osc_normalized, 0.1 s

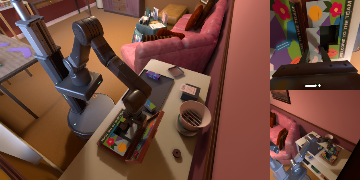R 614 -273 104, 0 1 -100, -99 17 0, 39. Base. Camera 722 -572 768, -22 62 -76, 94 33 0

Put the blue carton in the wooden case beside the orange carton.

[0.000, -0.002, -0.011, 0.000, 0.000, 0.000, 0.31, 0.000, 0.000, 0.000]
